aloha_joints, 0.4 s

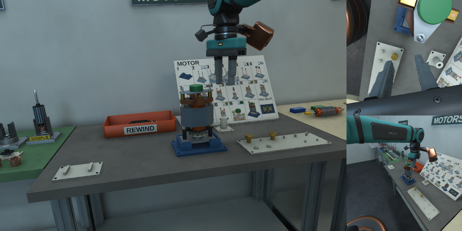R joints 8 0 97 0 84 71, 651 -78 213, 0 0 -100, 98 20 0, 35. Base. Camera 110 379 313, 86 -43 -28, -47 -88 -6
[0.133, -0.005, 1.686, 0.003, 1.458, 1.238, 0.32, 0.000, 0.000, 0.000]

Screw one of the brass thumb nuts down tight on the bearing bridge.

[0.202, -0.018, 1.826, -0.002, 1.329, 0.813, 0.32, 0.000, 0.000, 0.000]
